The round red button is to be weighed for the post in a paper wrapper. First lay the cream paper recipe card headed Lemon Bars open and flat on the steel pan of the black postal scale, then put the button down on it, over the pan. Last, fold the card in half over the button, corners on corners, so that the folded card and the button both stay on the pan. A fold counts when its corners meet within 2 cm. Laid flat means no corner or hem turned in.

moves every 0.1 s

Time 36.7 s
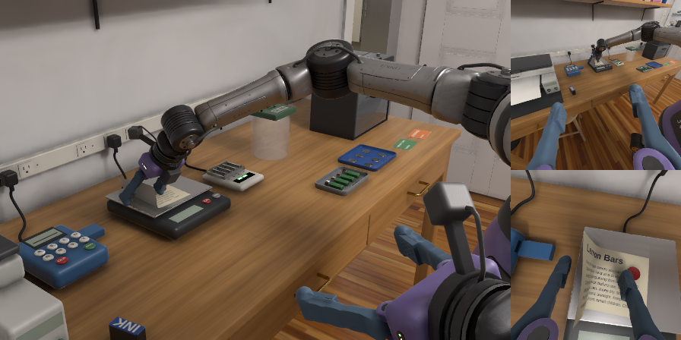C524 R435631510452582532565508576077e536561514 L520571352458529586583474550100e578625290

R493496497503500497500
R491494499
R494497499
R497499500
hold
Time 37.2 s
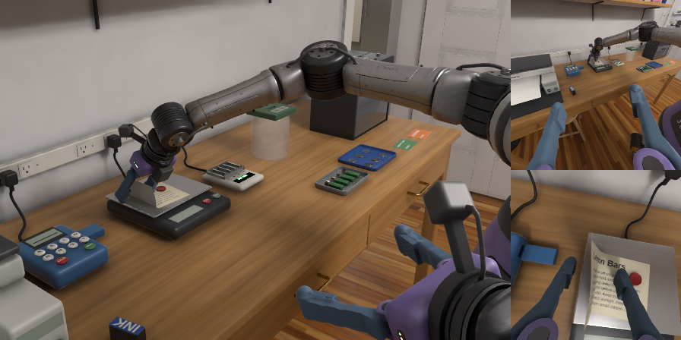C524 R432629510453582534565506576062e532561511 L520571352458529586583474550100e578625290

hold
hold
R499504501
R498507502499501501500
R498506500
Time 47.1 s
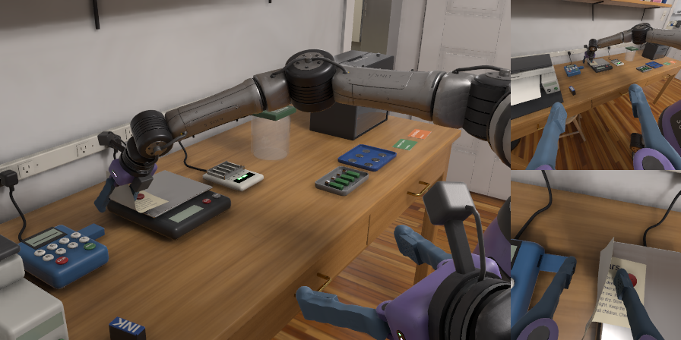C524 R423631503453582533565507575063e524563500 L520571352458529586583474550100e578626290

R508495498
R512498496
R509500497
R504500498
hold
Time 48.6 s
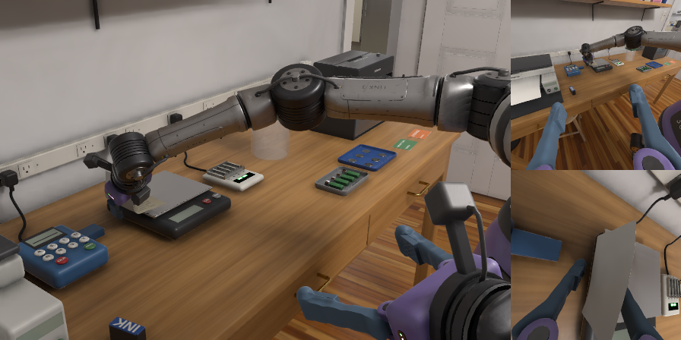C524 R429634503477576561562463570028e517568482 L521571352458529586583474550100e578626290

R503506502508500492496
R503505503505500496500
R502505502500500500500
R502503503493500505500
R501502502488500510500
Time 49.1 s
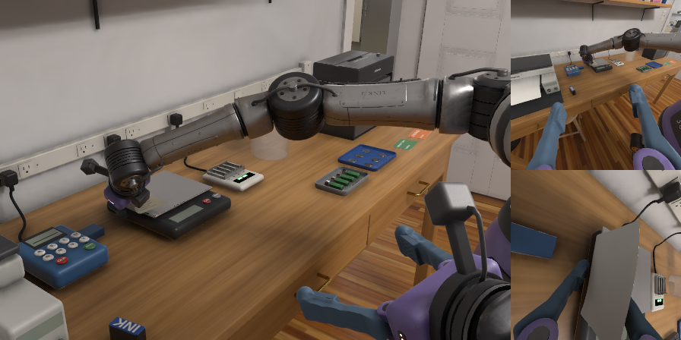C524 R430634504479574564560457568024e516569480 L520571352458529586583474549100e578626290

R501502502485500512500
R501501501484500513497e515485539
R502501502484500513500
R502502503484500513496
R502502503484500513500
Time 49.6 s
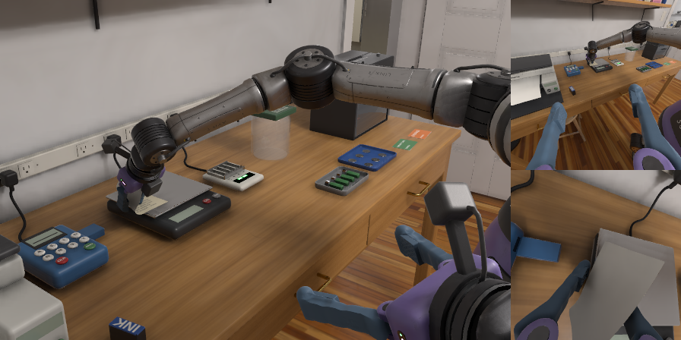C524 R430632505460581543566492575020e525561500 L521571352458529586583474549100e578626290

R502502502484500513500
R502502502484500513500
R502502503484500513497
R502502503484500512500
R502502503484500512497
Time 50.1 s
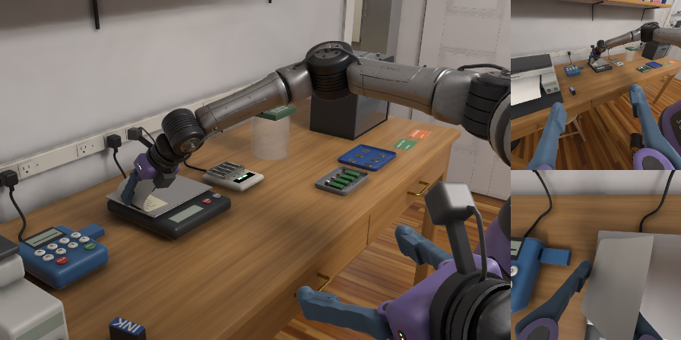C524 R431631506441578520563529572016e536562515 L521571352458529586583474549100e578626290

R503503504485500513500
R503503504486499513497
R503503504487499510500
R503503503489500509500
R502504503491500508500
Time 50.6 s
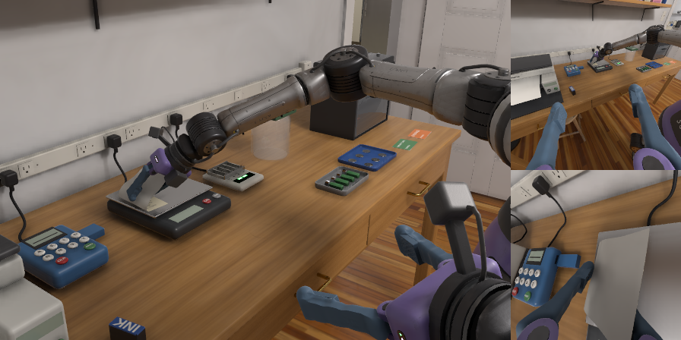C524 R432630507425566502553558561009e546566524 L520571352458529586583474549100e578626290

R502505503492500507497
R502505504493500506500
R502504502493500505495
R502505502494500504500
R502505503496500503500
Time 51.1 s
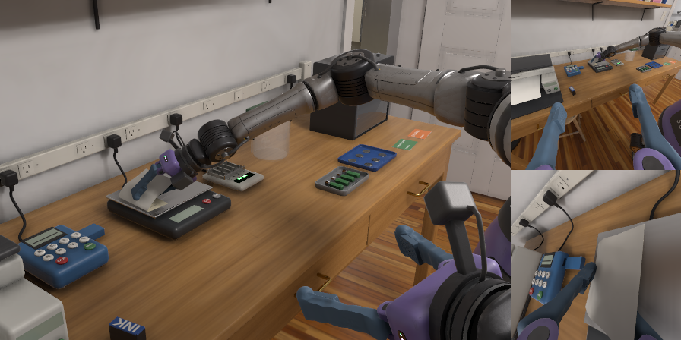C524 R433631508418557494546571553002e550568526 L521571352458529586583474549100e578626290

R502506502498500501500
R501506502499500500500
hold
hold
R500504500502500498510
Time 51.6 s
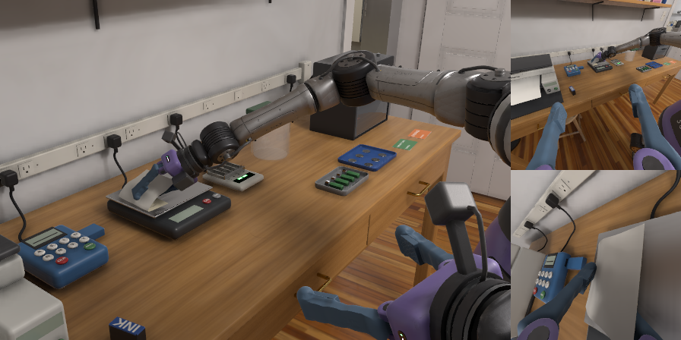C524 R433631508417555493544573551002e551569527 L521571352458529586583474549100e578626290

R499502499504500495524e495492497
R497498496506501494500
R497496495507501494534
R501500501506500494500
R505502508504500495505
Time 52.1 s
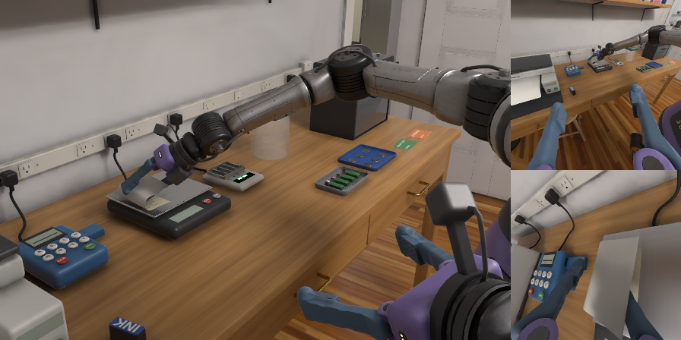C524 R432628507422563499550564558037e548565525 L521571352458529586583474549100e578626290

R510501514
R514502519501500499505
R514501520
R512500517500500499512e512495508
R509495511501500498500
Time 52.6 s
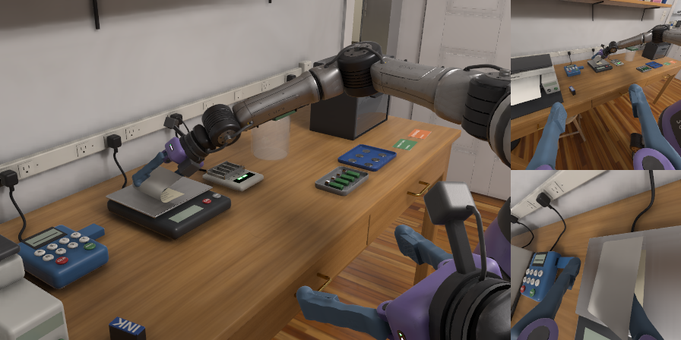C524 R438626515423564500552562559056e554564529 L520570352458529586583474550100e578626290

R507493507503500497532
R506489506506500495500
R508488509509500492528
R508489511512500490500
R508491512512500489500
